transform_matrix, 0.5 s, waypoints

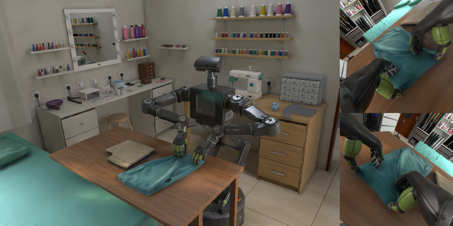R 379 27 804, 0 18 -98, 98 22 4, 48, tips 15 15 124, 21 78 126, 4 78 126, -13 78 122, -28 81 110. L 388 153 804, -3 -18 -98, -94 34 -4, 48, tips 15 -15 124, 21 -78 126, 4 -78 125, -13 -78 121, -28 -81 109. Base. Camera 1559 1021 1644, -69 -64 -34, -67 74 -5
right matrix: -0.221 0.975 -0.004 0.379 0.959 0.218 0.183 0.027 0.179 0.037 -0.983 0.804; gripper: 0.048; thumb: 0.015 0.015 0.124; index: 0.021 0.078 0.126; middle: 0.004 0.078 0.126; ring: -0.013 0.078 0.122; little: -0.028 0.081 0.110
left matrix: -0.339 -0.940 -0.026 0.388 -0.924 0.338 -0.180 0.153 0.178 -0.037 -0.983 0.804; gripper: 0.048; thumb: 0.015 -0.015 0.124; index: 0.021 -0.078 0.126; middle: 0.004 -0.078 0.125; ring: -0.013 -0.078 0.121; little: -0.028 -0.081 0.109
base: 0.000 0.000 0.000

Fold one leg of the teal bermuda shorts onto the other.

right matrix: -0.222 0.975 0.013 0.378 0.959 0.215 0.183 0.027 0.175 0.053 -0.983 0.796; little: -0.028 0.080 0.110
left matrix: -0.344 -0.939 -0.008 0.388 -0.923 0.340 -0.180 0.153 0.172 -0.054 -0.984 0.796; ring: -0.013 -0.079 0.121
